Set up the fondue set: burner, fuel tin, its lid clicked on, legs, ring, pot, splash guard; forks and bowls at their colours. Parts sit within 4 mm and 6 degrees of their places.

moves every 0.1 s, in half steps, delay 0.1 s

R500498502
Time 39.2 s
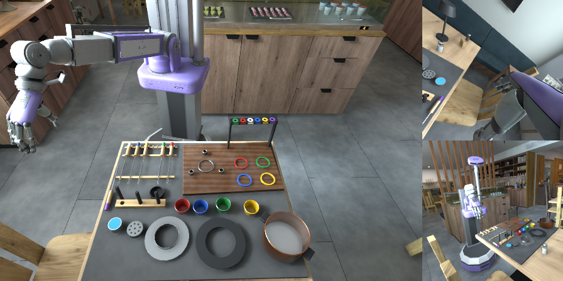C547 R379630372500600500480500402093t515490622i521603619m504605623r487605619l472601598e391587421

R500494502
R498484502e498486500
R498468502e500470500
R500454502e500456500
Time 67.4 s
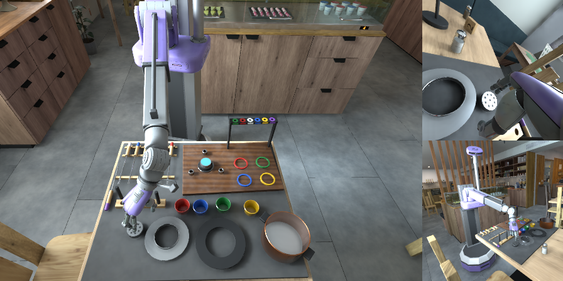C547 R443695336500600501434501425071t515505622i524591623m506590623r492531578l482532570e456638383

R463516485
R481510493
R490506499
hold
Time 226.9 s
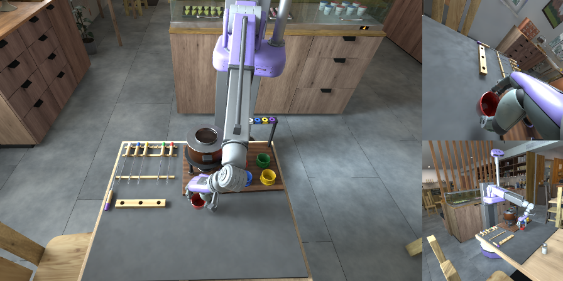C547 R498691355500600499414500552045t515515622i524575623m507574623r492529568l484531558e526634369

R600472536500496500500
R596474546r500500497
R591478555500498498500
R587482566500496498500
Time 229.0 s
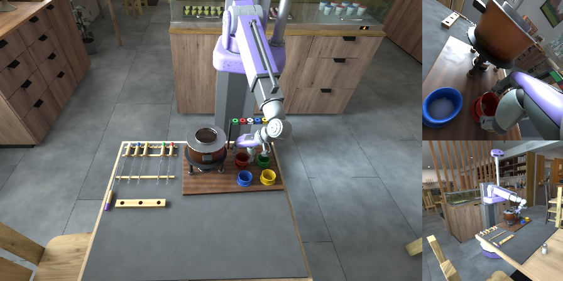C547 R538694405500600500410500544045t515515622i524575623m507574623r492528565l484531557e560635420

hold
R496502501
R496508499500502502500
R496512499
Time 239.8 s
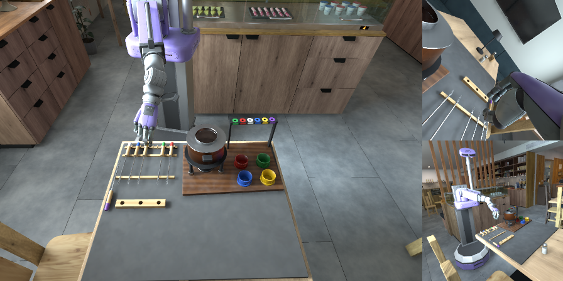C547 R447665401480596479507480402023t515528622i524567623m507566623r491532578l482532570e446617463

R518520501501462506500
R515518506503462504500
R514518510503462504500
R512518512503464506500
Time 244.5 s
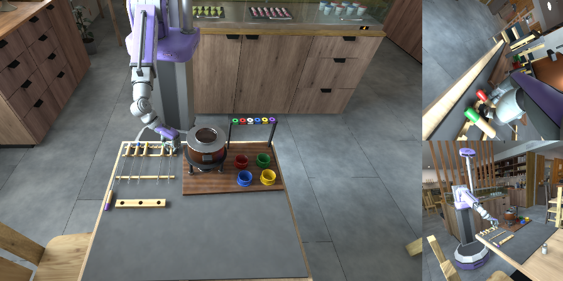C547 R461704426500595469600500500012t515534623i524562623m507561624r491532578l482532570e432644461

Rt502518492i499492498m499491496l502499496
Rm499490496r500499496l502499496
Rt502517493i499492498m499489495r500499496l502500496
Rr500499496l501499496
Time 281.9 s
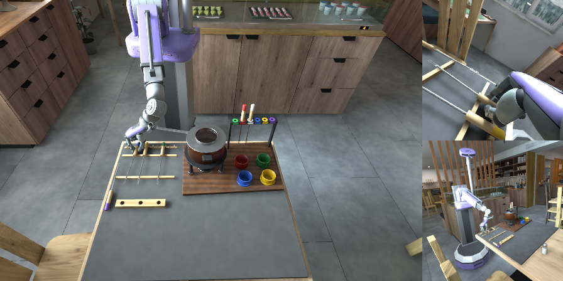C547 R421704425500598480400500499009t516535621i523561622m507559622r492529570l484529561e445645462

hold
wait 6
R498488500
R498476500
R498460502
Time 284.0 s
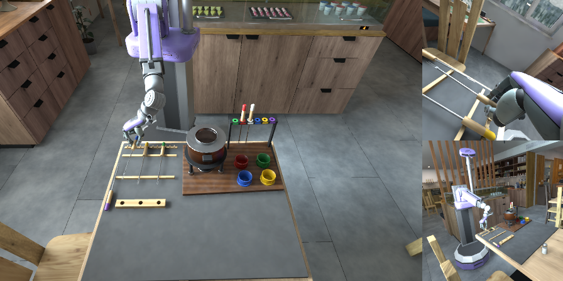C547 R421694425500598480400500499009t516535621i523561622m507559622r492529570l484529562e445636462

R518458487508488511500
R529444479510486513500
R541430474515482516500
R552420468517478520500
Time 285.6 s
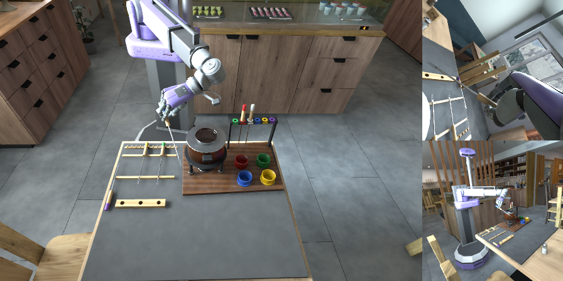C547 R468636407447584510434466433009t516535621i523561622m507559622r492529570l484529562e500600445

R588438495517476522500
R589440499519476521500
R591444503519474521500
R592448505519474521500
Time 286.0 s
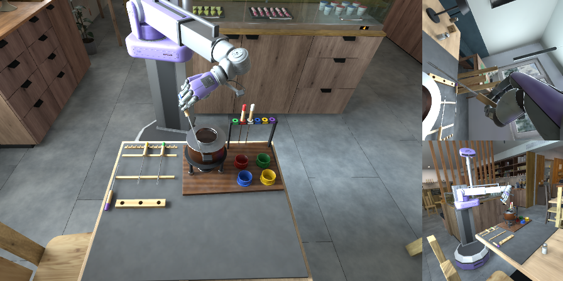C547 R486623406432573510453467418009t516535621i523561622m507559622r492529570l484529562e518593446

R593454510517476522500
R595458514518476524500
R596462520520474523500
R597466526519474521500
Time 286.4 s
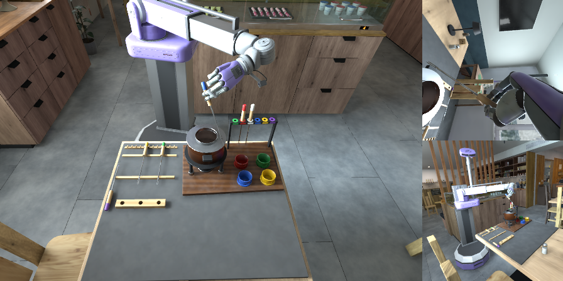C547 R506614408420560505474473407009t516535621i523561622m507559622r492529570l484529562e536589451

R596474532519476521500
R596480536519476521500
R597490540519474521500
R596496546519474521500
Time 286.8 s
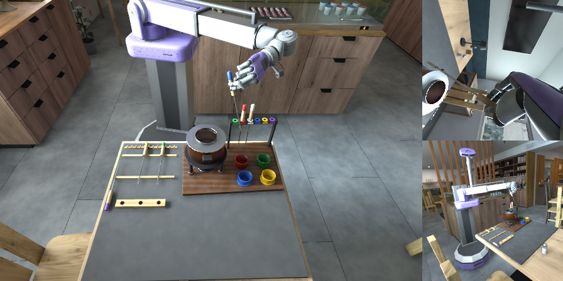C547 R526608414411546498494484401009t516535621i523561622m507559622r492529570l484529562e552588461

R595504553519476521500
R589510555519476521500
R575518554517478520500
R559522546515482516500
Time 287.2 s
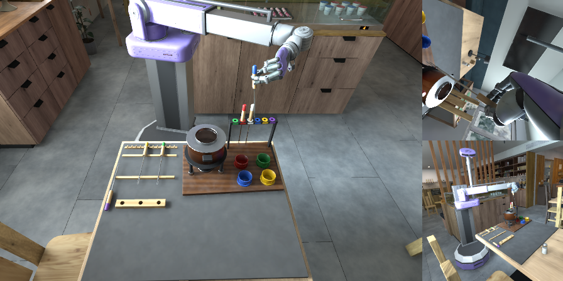C547 R546609425406532486514498401009t516535621i523561622m507559622r492529570l484529562e567592474

R540522535510486511500
R526518524507490507500
R512512514505494503500
R505508507502498502500
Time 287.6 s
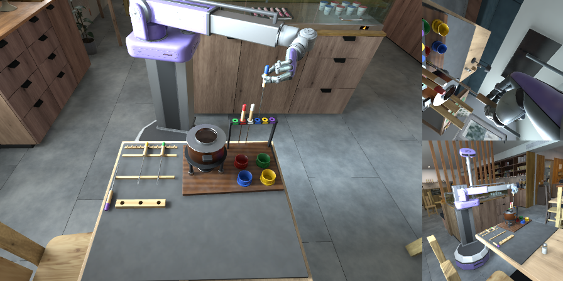C547 R554614431405525479523506403009t516535621i523561622m507559622r492529570l484529562e571596480

hold
R498500500502500500500
hold
hold
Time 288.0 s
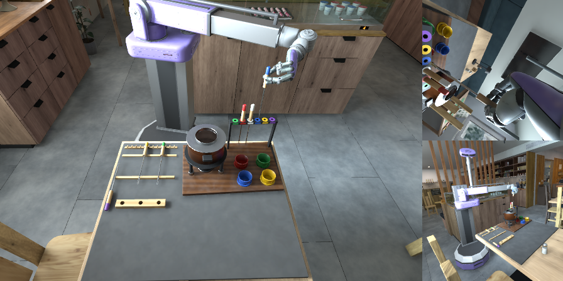C547 R554615432405525479523508403009t516535621i523561622m507559622r492529570l484529562e572596480

hold
R496502501498500502500
R498504498497500505500
R498504498
R498502500
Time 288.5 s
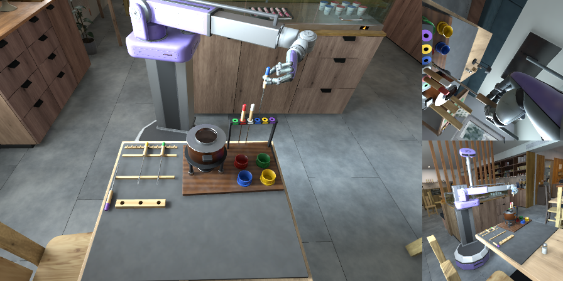C547 R554615431405523479523507403009t516535621i523561622m507559622r492529570l484529562e572598480

hold
hold
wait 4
R498500498
R498502498
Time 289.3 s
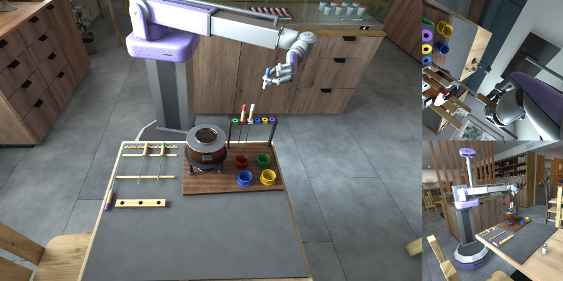C547 R554616431405523479523507403009t516535621i523561622m507559622r492529570l484529562e572598480

R498504500
R496506501
R498510500
R498518500500500502500
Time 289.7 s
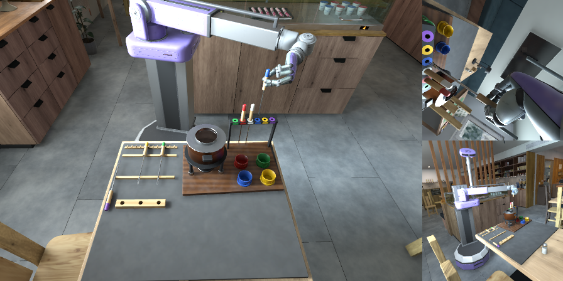C547 R554617431405523479523507403009t516535621i523561622m507559622r492529570l484529562e572600480

R500530500
R498558500
R498584500
R498600500
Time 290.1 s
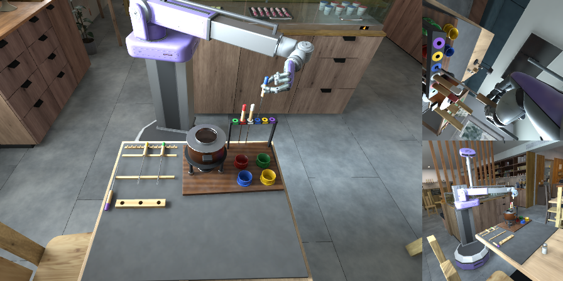C547 R554629431405522479523507403009t516535621i523561622m507559622r492529570l484529562e572610480

R498606500
R498598500
R498582500
R498556500
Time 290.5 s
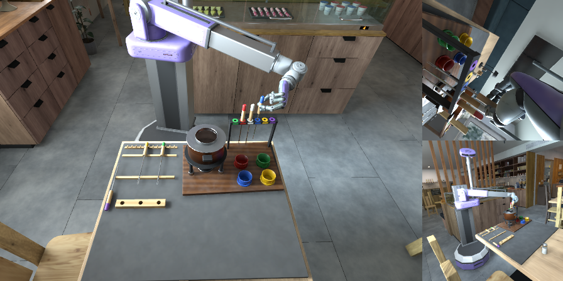C547 R554649431405522479523507403009t516535621i523561622m507559622r492529570l484529562e572628480

R498534500
hold
R498502500
R498498500
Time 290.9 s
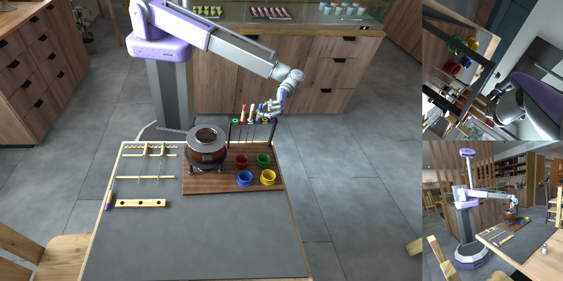C547 R554654431405522479523507403009t516535621i523561622m507559622r492529570l484529562e573632480

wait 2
Rt500508497i499496499m500495498r500500499l500500501
Rt500501500i500501500m500501500r500500499l499500500
Rt500499500r500500499l501500500
Ri500501500r499500500l501500500
Rt500499500i500501500m500500499r500500501
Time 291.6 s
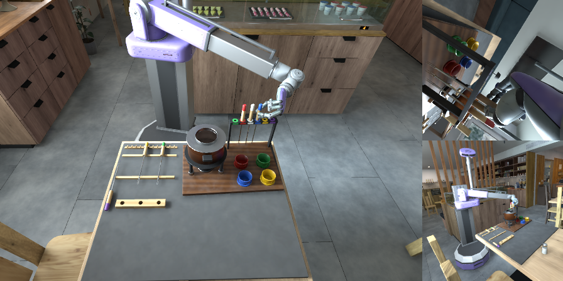C547 R554654431405522479523507403013t516534621i523562622m507560623r492529570l483529562e572632480

Rm500501500r500500501
Rt500495500i500504500m500505500l500500501
Rt500495500i500505500m500507500r500501502l500500503
Rr499502505l499502506
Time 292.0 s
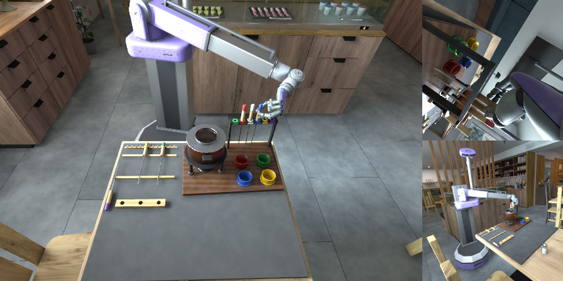C547 R554654431405522479523507403018t516531621i523565623m507563622r492529571l483529562e572632480

Rt499498500l500502505
hold
Rr500501502l500501502
Rt500499501l500501502
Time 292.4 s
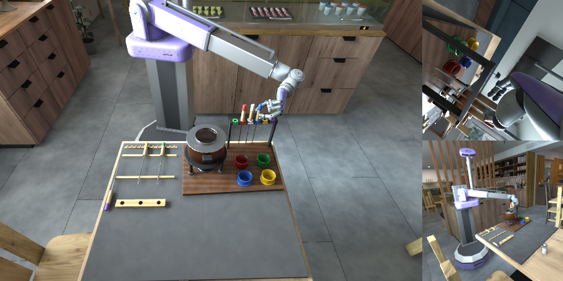C547 R554654431405522479523507403025t515528621i523568622m507568622r491531576l483530567e572632480

Rl500501502
Rl500501502
hold
Rl500501502
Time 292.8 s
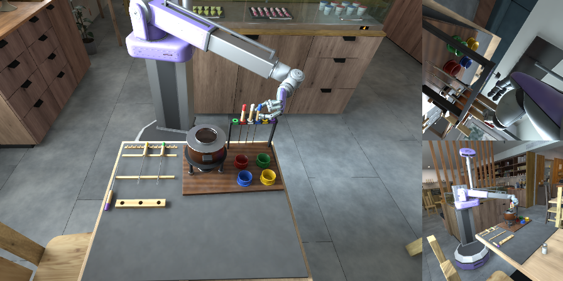C547 R554654431405522479523507403026t515527622i523568622m507568622r491531578l482531569e572632480

hold
hold
hold
hold
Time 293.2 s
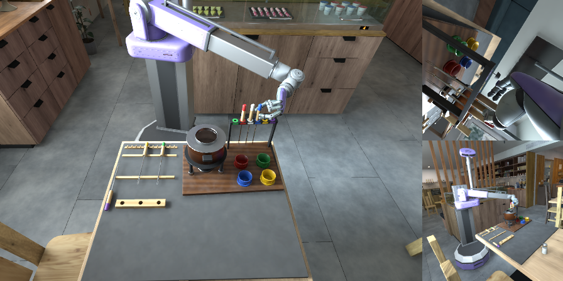C547 R554654431405522479523507403026t515527622i523568622m507568622r491531578l482532570e572632480

hold
hold
hold
hold
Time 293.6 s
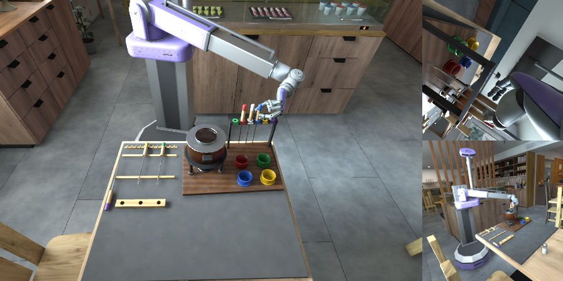C547 R554654431405522479523507403026t515527622i523568622m507568622r491531578l482532570e572632480

hold
R510492502
R523486507
R529470506497502496500
R521454503493508491500
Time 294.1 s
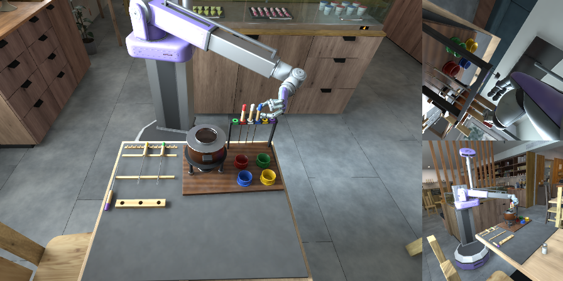C547 R557652432405522479523507403026t515527622i523568622m507568622r491531578l482532570e576629480

R495430495487516484500
R468414487483522480500
R440420479481526479500
R423436475478526477500
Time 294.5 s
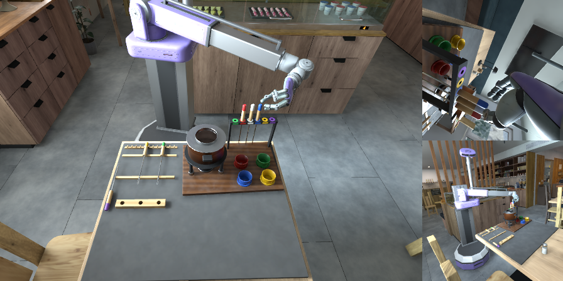C547 R555638430406532488511496401026t515527622i523568622m507568622r491531578l482532570e574615475

R411456473478526477500
R401470472478526477500
R395486475480526477500
R394498477480526477500
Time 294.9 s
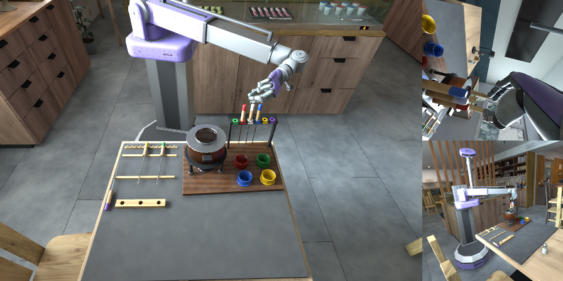C547 R537630425412547499491481402026t515527622i523568622m507568622r491531578l482532570e558607467

R396508481478526477500
R396516483478526477500
R399522487480526477500
R399528489480526477500
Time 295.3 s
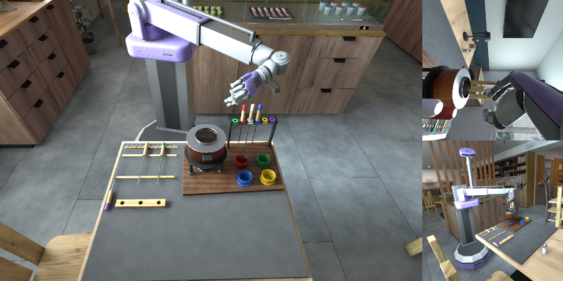C547 R516634421422562507469470410026t515527622i523568622m507568622r491531578l482532570e540606460

R402532492480526477500
R402536494480526477500
R402542496480526477500
R405544498478526477500
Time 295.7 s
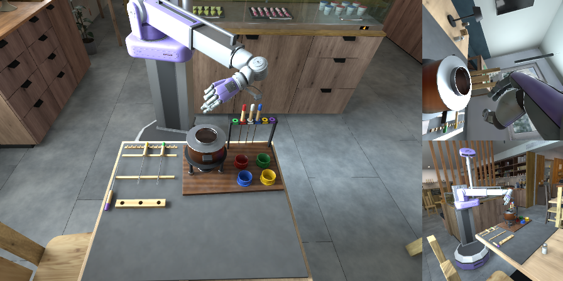C547 R496641419436576511447466422026t515527622i523568622m507568622r491531578l482532570e521609456

R407548500478526477500
R410550503480526477500
R411552503480526477500
R412552505480526477500
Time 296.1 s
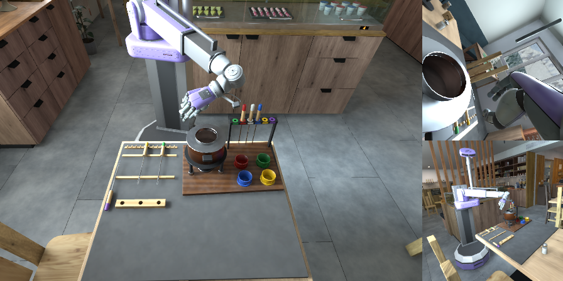C547 R478652419451587509428466439026t515527622i523568622m507568622r491531578l482532570e503614454

R412558507480526477500
R415560511478526477500
R415562513478526477500
R417562512480526477500
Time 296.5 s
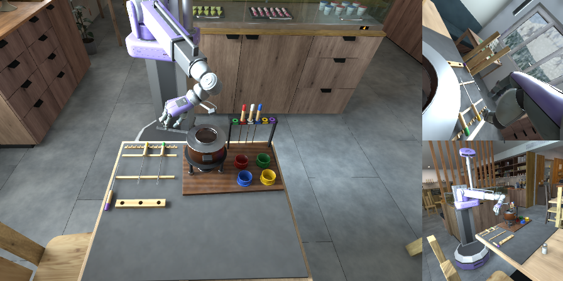C547 R460665420468595503413472459026t515527622i523568622m507568622r491531578l482532570e485621455

R419566512480526477500
R421568514478526477500
R424570517478526477500
R428570519480524477500
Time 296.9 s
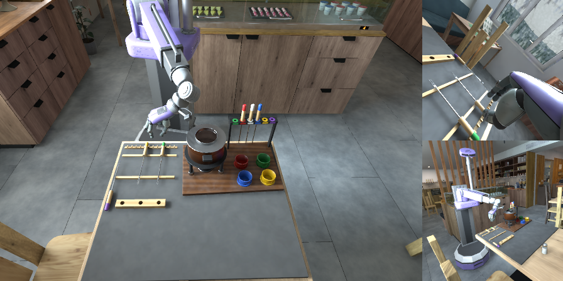C547 R445680422485599494404484479026t515527622i523568622m507568622r491531578l482532570e467629458

R438564517483522480500
R448556516485520482500
R463544512488516488500
R475532508491510491500
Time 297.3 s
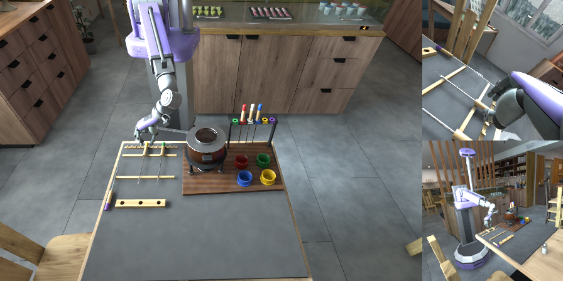C547 R433693425497599483400496496026t515527622i523568622m507568622r491531578l482532570e455637461

R487518506495506495500
R493510505
hold
hold
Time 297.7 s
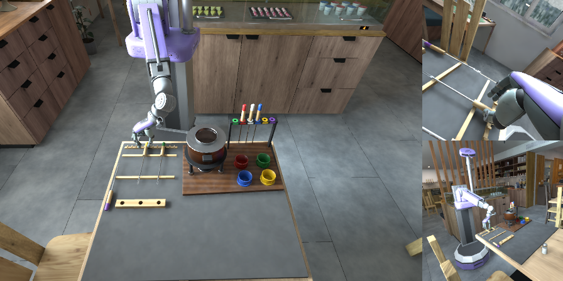C547 R431697426500598480400499500026t515527622i523568622m507568622r491531578l482532570e453639462

hold
hold
hold
R498510500498500498500
R498520500
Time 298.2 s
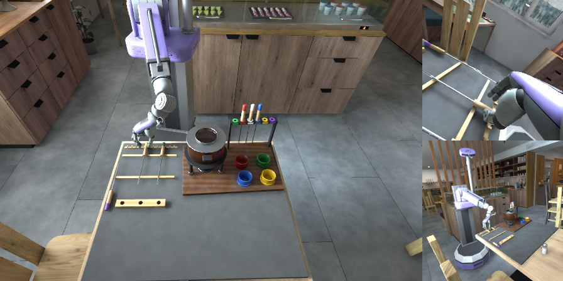C547 R431698425500598480400500500026t515527622i523568622m507568622r491531578l482532570e453640462

R498526500500502498500
R498526502
R498520500
R500514500
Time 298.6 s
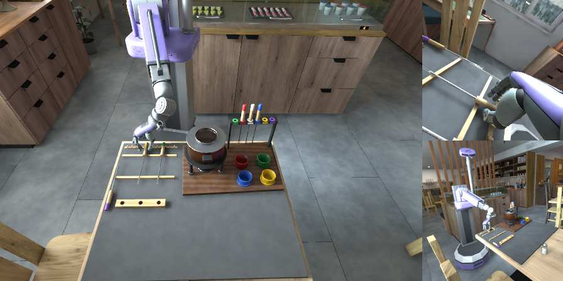C547 R431703425500598480400500501026t515527622i523568622m507568622r491531578l482532570e453644461

hold
R498502502
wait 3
Rt500505500m499498501
Rt500506500i500498501m499496501
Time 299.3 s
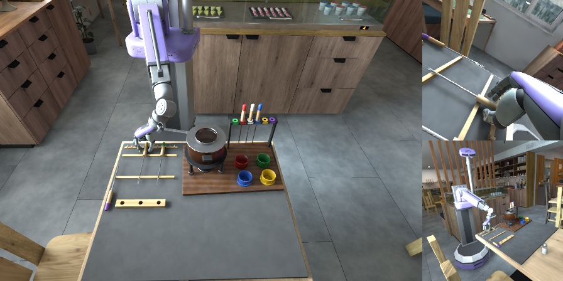C547 R431704425500598480400500501025t515527622i523568622m507568622r491531578l482532570e453645461

Rt500506499m500496500
Rt500505500i500496500m500494500
Rt500505500i500494499m500494500
Ri500493499m500495500
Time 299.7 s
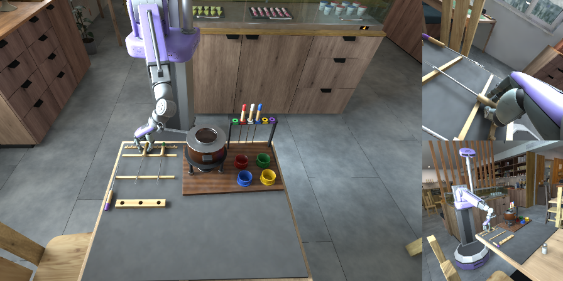C547 R431704425500598480400500501014t515534622i523565623m506562623r491531578l482532570e453645461

Rt500499499m500500499
Rt500505498i500499500m500497499
Rt501513495i500498499m500494497r500499496l501500498
Rt502519493i499495499m499491497l501499496
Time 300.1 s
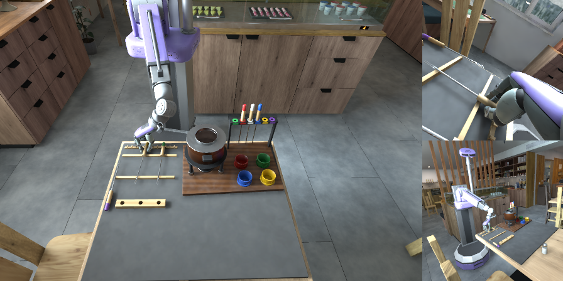C547 R431704425500598480400500501012t515534622i524561623m506560623r491531578l482532570e453645461

Rt502519492i499493498m499490496r500499496l502499496
Rt502517493i499492498r500499496l502500496
Rr500499496l502500496
Rr500499496l501499496
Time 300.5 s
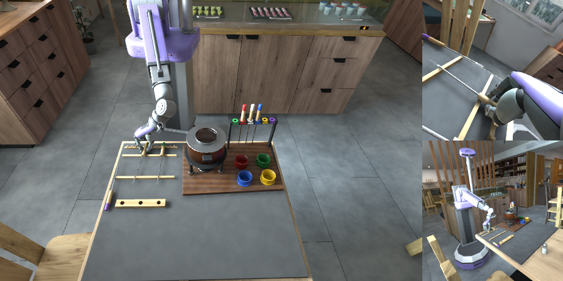C547 R431704425500598480400500501009t515536622i524562623m506560623r492530574l483531565e453645461

Rr500499496l500499496
Rr500499496l501499501
hold
Rl501500502
Rl501500502
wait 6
R498488500
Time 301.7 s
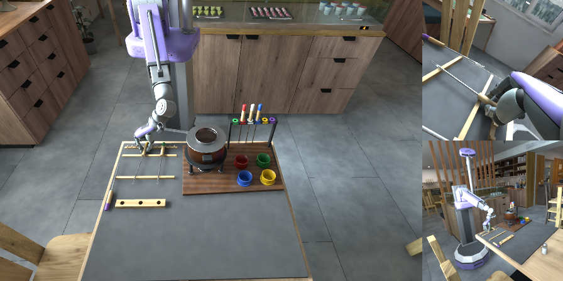C547 R431704425500598480400500501009t515536622i524562623m506560623r492529570l484530562e453645461

R498476500
R498460502
R500452502
R498460502
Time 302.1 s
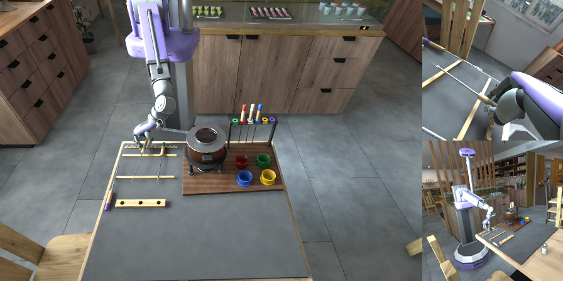C547 R431697425500598480400501501009t515536622i524562623m506560623r492529570l484530562e453639462

R498476500
R498488500
hold
hold
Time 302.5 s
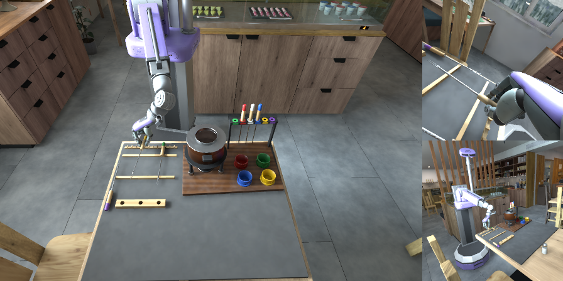C547 R431694425500598480400501501009t515536622i524562623m506560623r492529570l484530562e453636462

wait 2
R502488498502496502500
R507474493505492505500
R518458487508488511500
R528446482510486515500
